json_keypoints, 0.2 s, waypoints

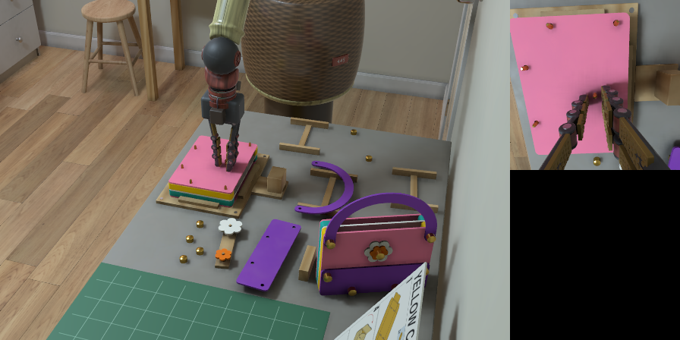R 422 -542 74, -1 1 -100, 76 65 0, 20. Base. Camera 1582 -1210 973, -69 45 -57, 55 84 0
{"arm": {"points": [423.1, -543.0, 194.1, 406.6, -554.9, 74.2, 437.1, -528.9, 74.1]}, "base": [0.0, 0.0, 0.000]}

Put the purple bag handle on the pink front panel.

{"arm": {"points": [422.9, -543.0, 196.0, 406.5, -555.0, 76.0, 437.0, -529.1, 76.0]}, "base": [0.2, 0.0, 0.000]}
